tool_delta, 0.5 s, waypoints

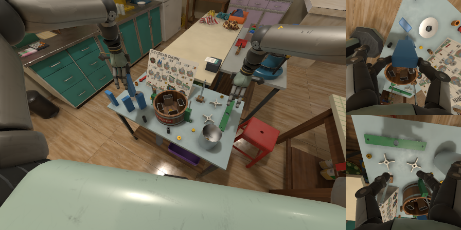R 353 491 481, 0 100 1, -33 1 -95, 60, tips 0 -40 145, 23 101 131, 0 38 146, -23 101 131. L -262 424 540, 0 100 -3, 8 3 100, 49, tips 0 37 145, 23 -78 145, 0 -30 146, -23 -81 144. Base. Camera 735, 0 83 56, 100 0 0

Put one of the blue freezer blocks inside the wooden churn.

R500500500500500500501t500499500i500503497m500501500r500502498 L384483514500499471485t500478495i500500500m500533488r500503501
